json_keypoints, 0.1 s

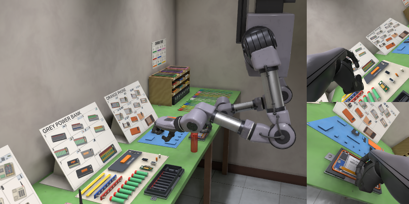R 277 -292 10, 0 0 -100, 94 -33 0, 0, tips 14 42 107, 21 48 108, 5 44 65, -12 42 58, -28 40 53. L 428 230 203, 45 -21 -87, -79 36 -50, 10, tips 16 -29 108, 22 -64 110, 5 -43 74, -11 -40 66, -27 -37 59. Base. Camera 144 1484 758, 23 -93 -30, -97 -23 -2
{"right": {"points": [276.2, -292.7, 129.7, 267.1, -289.2, 9.7, 285.9, -295.8, 9.7], "thumb": [13.8, 42.1, 106.9], "index": [21.0, 48.4, 108.3], "middle": [5.0, 43.9, 65.4], "ring": [-11.6, 41.9, 58.1], "little": [-27.6, 39.6, 53.0]}, "left": {"points": [373.9, 256.0, 306.6, 416.4, 235.8, 195.2, 440.2, 224.8, 210.4], "thumb": [15.5, -28.6, 108.2], "index": [22.5, -64.4, 109.7], "middle": [5.0, -43.5, 74.3], "ring": [-11.3, -40.3, 65.5], "little": [-27.0, -37.4, 59.3]}, "base": [0.0, 0.0, 0.000]}

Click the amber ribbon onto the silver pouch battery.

{"right": {"points": [275.9, -292.5, 135.9, 266.5, -289.1, 15.9, 285.4, -295.7, 15.9], "thumb": [17.2, 53.6, 101.2], "index": [20.1, 37.4, 100.5], "middle": [5.0, 44.8, 63.3], "ring": [-11.6, 42.9, 56.0], "little": [-27.6, 40.4, 51.3]}, "left": {"points": [373.4, 255.8, 307.1, 415.8, 235.6, 195.6, 439.8, 224.5, 210.9], "thumb": [15.4, -27.9, 108.4], "index": [22.7, -64.5, 109.7], "middle": [5.0, -43.5, 74.4], "ring": [-11.5, -40.3, 65.2], "little": [-27.5, -38.2, 58.9]}, "base": [-0.2, 0.0, 0.000]}
